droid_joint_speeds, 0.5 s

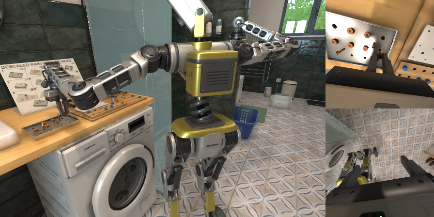R joints 149 88 -110 134 -60 116 -128, 241 -329 1130, 0 0 -100, 0 -100 0, 110. L joints -48 57 68 92 69 -105 12, 181 635 940, 0 0 -100, 66 -75 0, 14. Torso joints 431. Base. Camera -689 356 1257, 90 -23 -37, -25 -97 -2

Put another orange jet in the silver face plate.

[0.00, 0.00, 0.00, 0.00, 0.00, 0.00, 0.00, 0.00, 0.01, -0.03, -0.08, 0.00, -0.02, 0.07, 0.00, 1.00, 0.000, 0.000, 0.000, 0.000]
